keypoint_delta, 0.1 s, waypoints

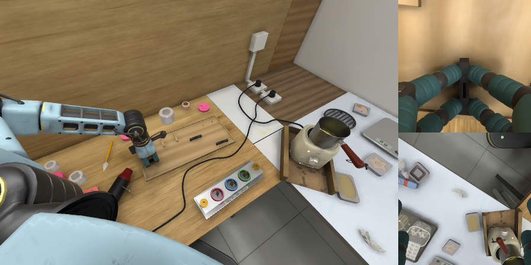R 465 155 -57, 0 100 0, -90 0 44, 112, tips 19 -66 131, 19 66 131, -19 66 131, -19 -66 131. L -200 600 334, 0 100 0, 55 0 -84, 4, tips 19 9 131, 19 -11 131, -19 -10 130, -19 10 130. Base. Head 26 51. Camera 626, 0 78 62, 100 0 0

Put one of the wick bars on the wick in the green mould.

R501500500499500500499500500 L500499500498499504503499496t500491496i500513493m500511495r500489495 B500500500 E497499
